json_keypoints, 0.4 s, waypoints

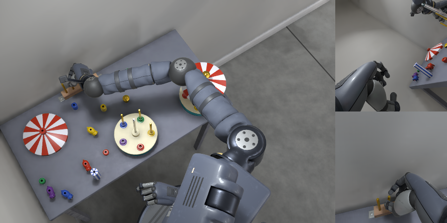R 749 -115 909, 41 36 -84, 67 -74 0, 7, tips 15 31 124, 16 63 126, 6 43 74, -10 40 66, -22 39 59. L 240 44 930, 51 61 -60, -63 -21 -75, 25, tips 16 -19 107, 17 -75 107, 6 -43 74, -10 -40 66, -21 -39 59. Base. Camera 104 154 2216, 19 -30 -94, -77 -63 4
{"right": {"points": [700.6, -158.7, 1009.9, 740.2, -105.0, 909.3, 758.2, -125.0, 909.4], "thumb": [15.1, 31.1, 124.0], "index": [15.6, 62.6, 125.6], "middle": [5.9, 43.4, 73.9], "ring": [-9.6, 40.3, 65.8], "little": [-21.5, 39.0, 59.2]}, "left": {"points": [178.5, -29.3, 1002.4, 225.9, 39.5, 913.5, 254.4, 48.8, 947.3], "thumb": [16.1, -18.8, 106.8], "index": [16.6, -74.5, 107.4], "middle": [6.2, -43.4, 74.1], "ring": [-9.7, -40.3, 65.7], "little": [-21.5, -39.3, 59.5]}, "base": [0.0, 0.0, 0.000]}

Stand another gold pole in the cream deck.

{"right": {"points": [700.5, -159.0, 1007.1, 742.3, -107.7, 906.5, 756.1, -122.9, 906.5], "thumb": [15.2, 37.2, 124.1], "index": [16.7, 52.7, 125.8], "middle": [5.8, 43.0, 73.6], "ring": [-9.6, 40.3, 65.4], "little": [-21.2, 38.9, 58.8]}, "left": {"points": [178.8, -29.6, 1002.6, 225.8, 38.9, 913.0, 254.7, 48.5, 947.2], "thumb": [16.1, -19.6, 106.8], "index": [16.6, -74.4, 107.3], "middle": [6.2, -43.6, 73.6], "ring": [-9.7, -40.5, 65.7], "little": [-21.3, -39.3, 59.5]}, "base": [0.1, 0.0, -0.001]}
